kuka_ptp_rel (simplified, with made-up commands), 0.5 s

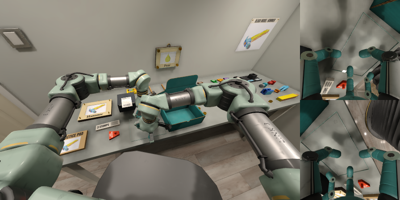R joints 92 4 -99 111 -130 96 116, 390 75 33, 14 6 -99, -80 59 -8, 48, tips 0 -32 132, 28 16 132, -28 16 132. L joints 88 29 -94 93 -115 103 -65, 493 119 34, -14 -6 -99, -11 -99 8, 48, tips 0 32 133, 28 -16 133, -28 -16 133. Torso joints 264. Base. Camera 108 16 525, 73 13 -67, 17 -98 0

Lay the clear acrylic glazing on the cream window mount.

R: PTP_REL {A1 -1.84, A2 -0.09, A3 -1.41, A4 -0.49, A5 -1.82, A6 -1.02, A7 0.56}
R: GRIP(48.6)
L: PTP_REL {A1 -1.87, A2 -0.27, A3 -0.49, A4 -0.56, A5 -0.86, A6 -1.76, A7 0.53}
L: GRIP(47.9)
